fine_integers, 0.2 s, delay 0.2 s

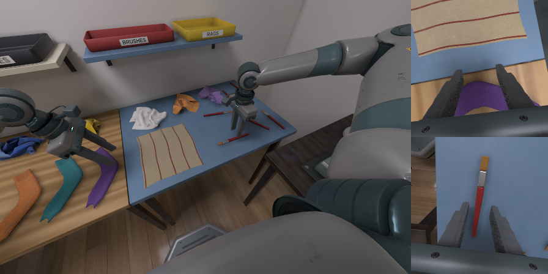R 478 -332 61, 0 -1 -100, 100 1 0, 38. L 520 184 100, 0 -34 -94, -100 0 0, 59. Base. Head -23 49. Camera 126 -30 530, 60 -25 -76, -38 -92 0
47796,-33156,6110,22078,22240,-101,3787,51977,18360,10036,20318,-20317,3613,5895,0,0,0,-3947,8578

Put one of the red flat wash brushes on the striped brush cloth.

47609,-32482,1902,22102,22269,-124,3795,51983,18357,10028,20316,-20316,3612,5895,0,0,0,-3948,8578
